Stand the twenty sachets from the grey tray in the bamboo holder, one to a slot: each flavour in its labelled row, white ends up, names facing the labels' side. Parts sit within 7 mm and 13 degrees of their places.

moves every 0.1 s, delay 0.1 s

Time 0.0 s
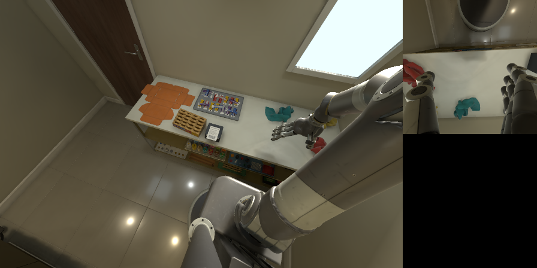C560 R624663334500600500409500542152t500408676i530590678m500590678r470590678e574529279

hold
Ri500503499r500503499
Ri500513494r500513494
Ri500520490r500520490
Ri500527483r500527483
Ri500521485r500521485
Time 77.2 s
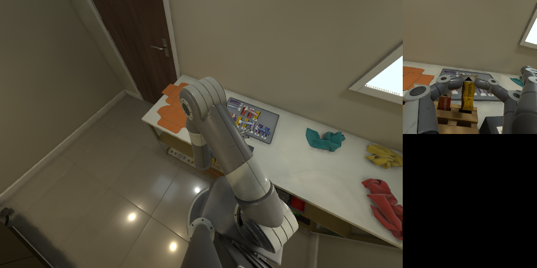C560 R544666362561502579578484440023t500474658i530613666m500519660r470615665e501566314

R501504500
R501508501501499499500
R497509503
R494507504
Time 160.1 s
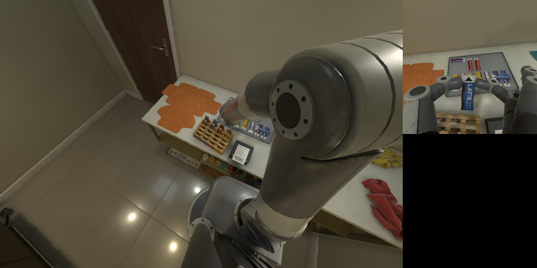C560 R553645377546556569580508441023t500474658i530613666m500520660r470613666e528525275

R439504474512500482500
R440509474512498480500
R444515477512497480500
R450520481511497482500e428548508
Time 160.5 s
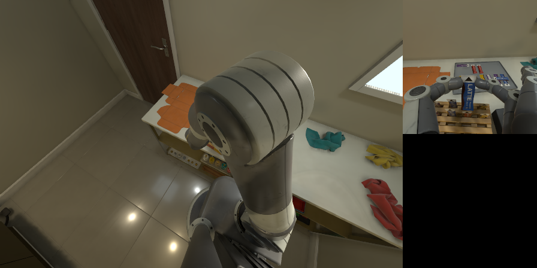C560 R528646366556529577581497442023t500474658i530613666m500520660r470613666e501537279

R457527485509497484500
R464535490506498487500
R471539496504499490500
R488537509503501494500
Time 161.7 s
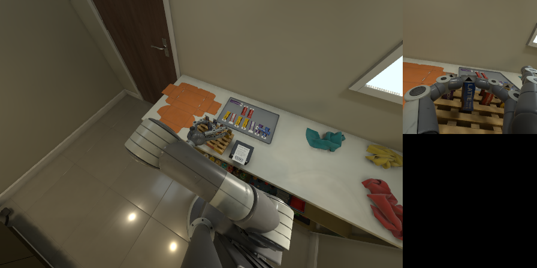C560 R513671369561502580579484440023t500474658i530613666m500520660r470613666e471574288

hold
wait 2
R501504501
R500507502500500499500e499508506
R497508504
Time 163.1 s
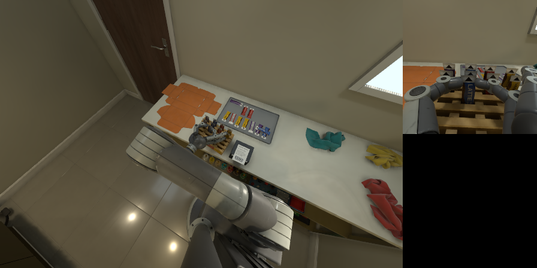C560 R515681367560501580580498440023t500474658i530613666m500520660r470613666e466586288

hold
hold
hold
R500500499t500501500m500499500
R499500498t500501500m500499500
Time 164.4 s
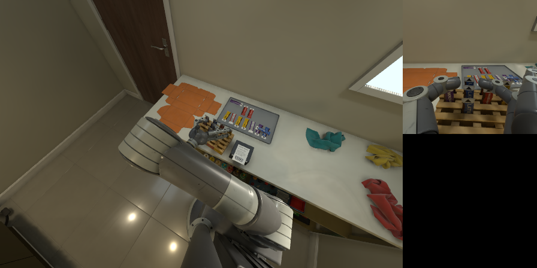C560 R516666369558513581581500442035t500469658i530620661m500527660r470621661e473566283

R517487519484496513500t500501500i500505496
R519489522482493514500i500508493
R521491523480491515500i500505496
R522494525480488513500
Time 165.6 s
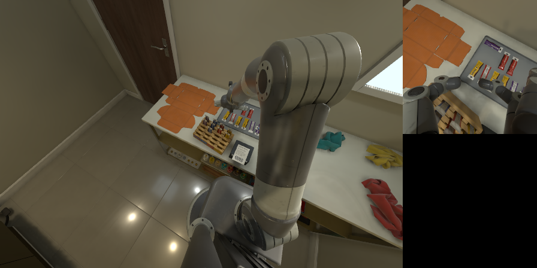C560 R544665402497587548599498511035t500470658i530624657m500528660r470625656e540535299

R522517528483468495500e517533545
R519519526483468495500
R517521523484470495500
R516522521485472496500
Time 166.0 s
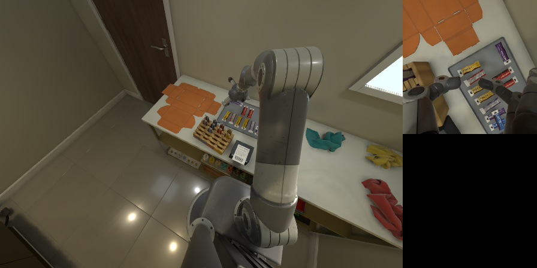C560 R552672411488596523585498553035t500470658i530624657m500528660r470625657e545546313

R513523518486475496500
R511523516487478496500
R509524515488481497500
R509525514490485498500
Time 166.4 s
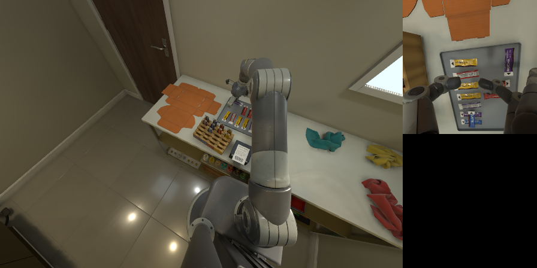C560 R558682419489599497560509580035t500470658i530624657m500528660r470625657e550569330

R509529513493490499500
R508531512495494499500
R506529508
R503523504500500500500
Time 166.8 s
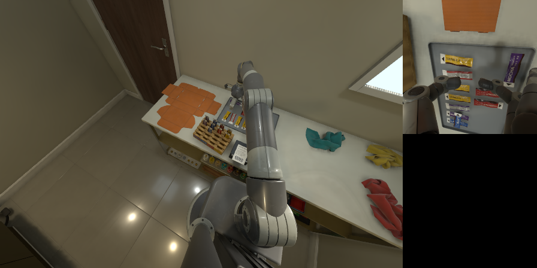C560 R562696423492598484548517586035t500470658i530624657m500528660r470625657e554596340

R501511502
hold
hold
hold
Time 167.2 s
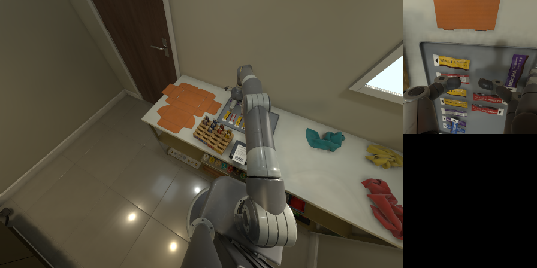C560 R563700424492599485548517586035t500470658i530624657m500528660r470625657e555603341

hold
R500501500
R500506501
R499512502
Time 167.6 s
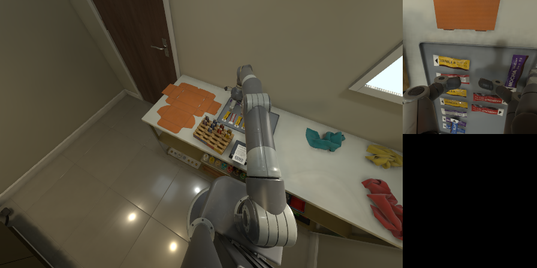C560 R563701424492599485548517586035t500470658i530624657m500528660r470625657e555603341

R499514502500499501500
R499512501
R500507499500500500500
R499504497
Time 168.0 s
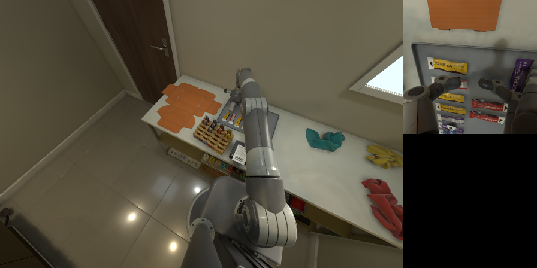C560 R562706425491598485547518586035t500470658i530624657m500528660r470625657e555609342

R498502496i500501499
R497502495
R497501495
R498500496i500498501
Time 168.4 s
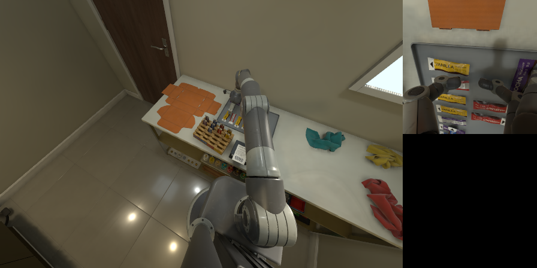C560 R561707423492599485548517586035t500470658i530626655m500528660r470626656e554606342

R499500497i500498502r500498502
R500500499i500498502
R502499504i500498502
R504499507r500497502
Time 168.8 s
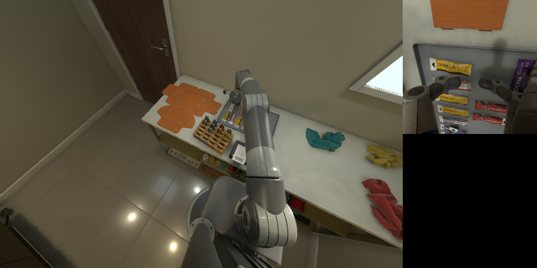C560 R561707423492599485548517586035t500470658i530625657m500528660r470625657e554605342

R503500505r500499501
R501502501i500501499r500501499
R499501498i500501499
R498500495
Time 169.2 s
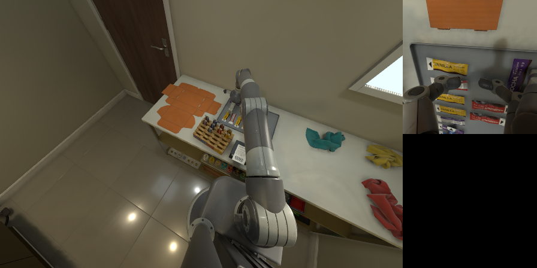C560 R562707424492598485548518586035t500470658i530624657m500528660r470624657e555609342

R495499490
R492499486
R491499484
R492500483
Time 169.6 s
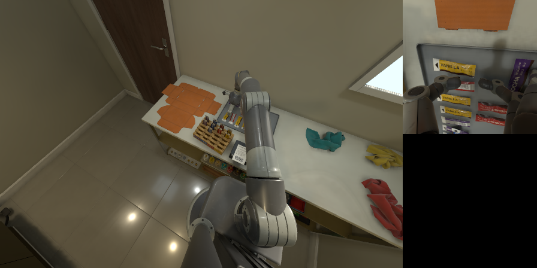C560 R559707420492598485548517586035t500470658i530625657m500528660r470625657e553600341

R491500484
R492500485
R494500489
R497499493
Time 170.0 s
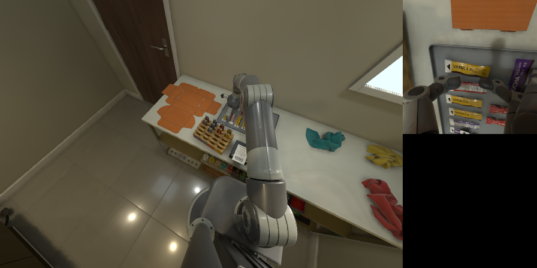C560 R556707413492599485548517586035t500470658i530625657m500528660r470625657e550590339

R500497498
R501494501
R502489502
R502486502
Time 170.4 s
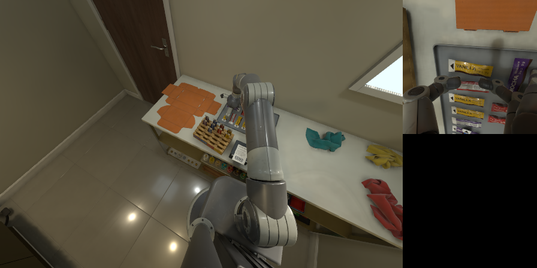C560 R556704412492598485548517586035t500470658i530625657m500528660r470625657e550587338

R501491501
R500497501
hold
hold
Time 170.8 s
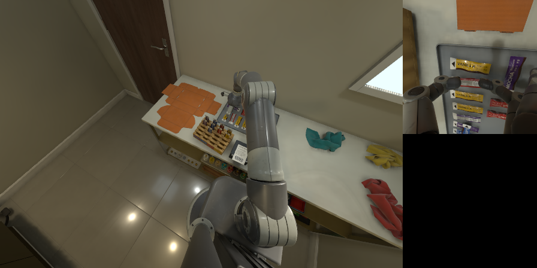C560 R556702413492598485548517586035t500470658i530625657m500528660r470625657e550586338

R501495500
R503491502500502499500
R506490505499511496500
R509493508497522492500
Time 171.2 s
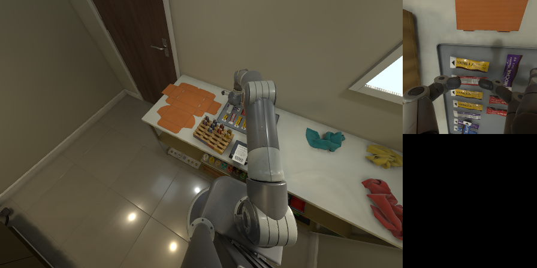C560 R557699414492599485551517584035t500470658i530625657m500528660r470625657e550585337

R509497509496530489500
R507499508497534488500
R507500506499535488500
R507500505500535488500
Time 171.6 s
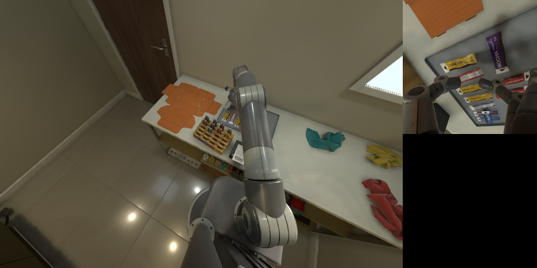C560 R561698417502598482590507544035t500470658i530625657m500528660r470625657e545593340

R506500506501536489500
R506500506502536489500
R508500506502535490500
R507499506503535491500
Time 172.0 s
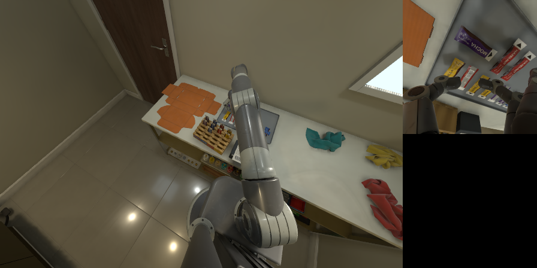C560 R564698420508598481599490490035t500470658i530625657m500528660r470625657e542600341

R507500506504536491500
R507500506505536492500
R508500505505536493500
R508499506505536494500
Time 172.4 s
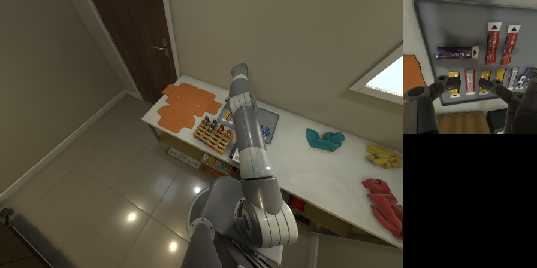C560 R568698422509598482576481438035t500470658i530625657m500528660r470625657e542604341

R508500506506536495500
R508501506506537496500
R508499506506537497500
R508500505505536498500
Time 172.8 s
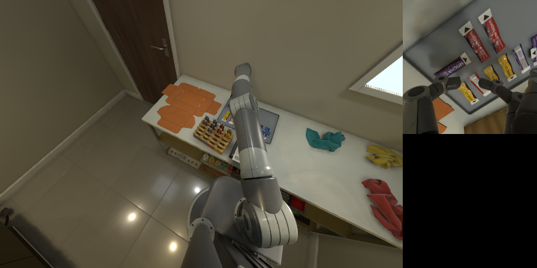C560 R571698425507599486528485405035t500470658i530625657m500528660r470625657e544606342

R508500505505537499500
R508502506505537500500
R508505505505537501500
R508509505505535502500
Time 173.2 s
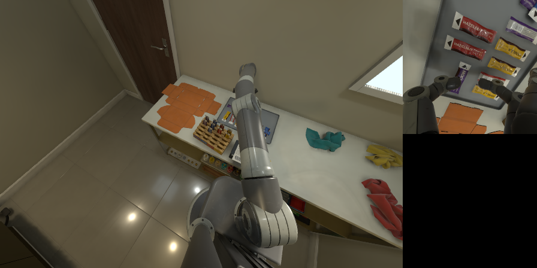C560 R574699428500600491472492404035t500470658i530625657m500528660r470625657e547606342

R506514504503523502500
R503518502501509501500
R501513501501502500500
R500504500
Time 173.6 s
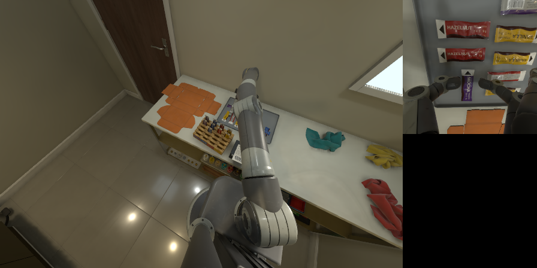C560 R576705429497600494452494413035t500470658i530625657m500528660r470625657e549610342

hold
hold
hold
R498507501
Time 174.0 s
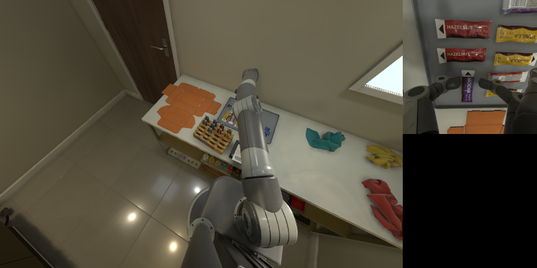C560 R576705429497600495452494413035t500470658i530625657m500528660r470625657e549609342

R496514502501501499500
R497517501
R499513500501500500500
R500507500
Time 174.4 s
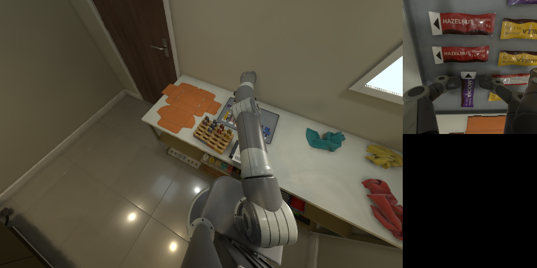C560 R575711429498600495451495413035t500470658i530625657m500528660r470625657e548612342

hold
R500501500
Rt500499501
Rt500503501m500495500
Rt500504501
Rm500495500
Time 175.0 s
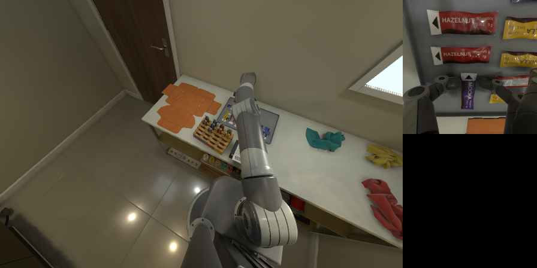C560 R575712430498600496451496413033t500471657i530625657m500527660r470625657e548613342

Rt500504500m500495500
Rm500495500
Rt500503500m500495500
Rt500500499i500498502m500498498r500498502
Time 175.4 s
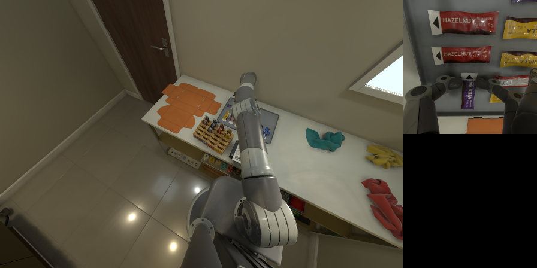C560 R575712430498600496451496413023t500474658i530625657m500521661r470625657e548613342

Ri500494505m500498498r500494505
Ri500493506r500493506
Ri500493505r500493505
Ri500494504r500494504
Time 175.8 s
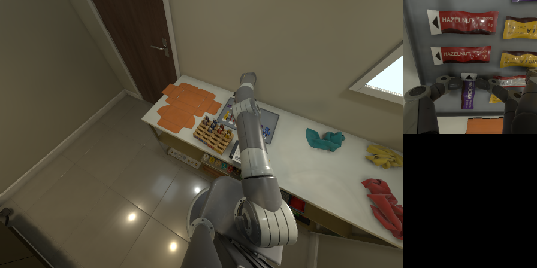C560 R575712430498600496451496413023t500474657i530619662m500520660r470619662e548613342

hold
Ri500497502m500499500r500497502
R500500500
R500495500
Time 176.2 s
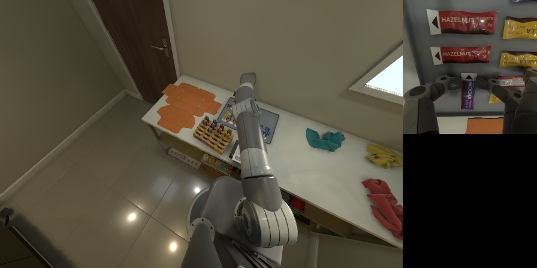C560 R575712430498600496451495413023t500474657i530615664m500520660r470615664e549613342

R500488500t500501500m500498499r500498502
R500476500t500502500i500499501
R500465500
R499451499
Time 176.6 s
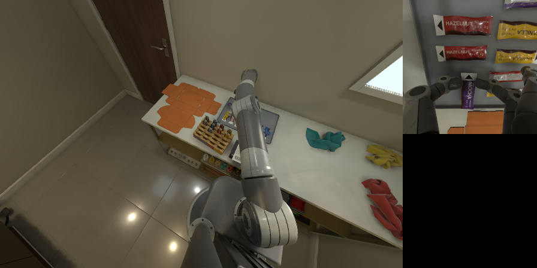C560 R575704429498600496451496413023t500474657i530613666m500520660r470613666e547609342

R497442497500500500500
R494440494504501502500t500501500e482452490
R493444492507501504500
R491452491511500504500
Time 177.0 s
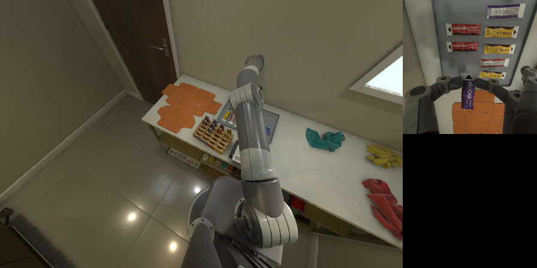C560 R572677428495600503450500413023t500474658i530613666m500520660r470613666e540585337

R491461490514499504500
R488468488516498503500
R486470486518497502500
R483472483519497500500
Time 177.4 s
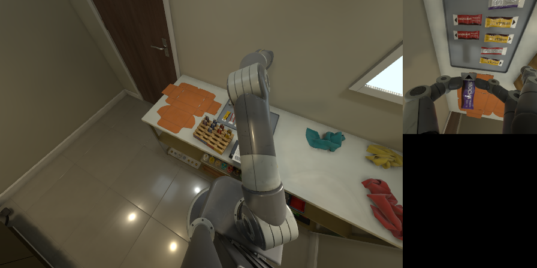C560 R567661423490595528453520414023t500474658i530613666m500520660r470613666e532559322

R480473481519497497500
R476475478519497494500
R472478475518497491500e490460448
R472483475516497489500e493468453
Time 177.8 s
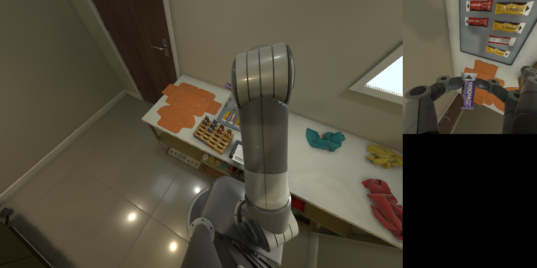C560 R556649415495584555460548422023t500474658i530613666m500520660r470613666e527538300

R474488478512497488500e500476461
R477492481510498488500e512480469
R483496484507499490500e522485480
R489498487503499491500e525490489
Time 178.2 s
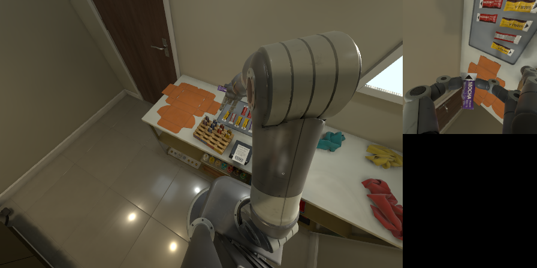C560 R546645406507574567473566430023t500474658i530613666m500520660r470613666e533529286

R490498491502498493500e517494493
R490498493503498494500e507497494
R488498492503498493500e499498494
R483498487504497488500e491498492
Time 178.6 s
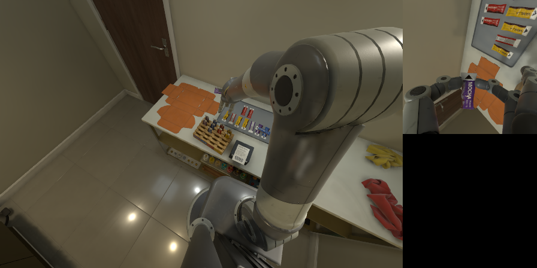C560 R541644402513570570483571432023t500474658i530613666m500520660r470613666e537527283

R472497479507495479500e481498490
R463498471507494472500
R459500469506493467500
R461503470505493464500
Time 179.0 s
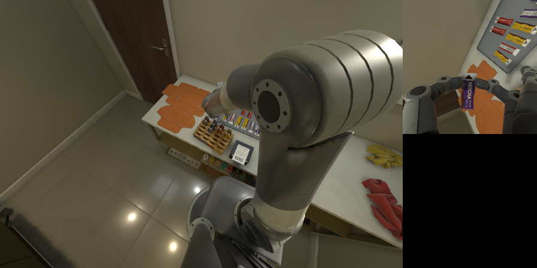C560 R529642393527557577514577438023t500474658i530613666m500520659r470613666e530527280

R462506471503493462500
R462509471501494462500
R464513471500495461500
R467517473499496461500
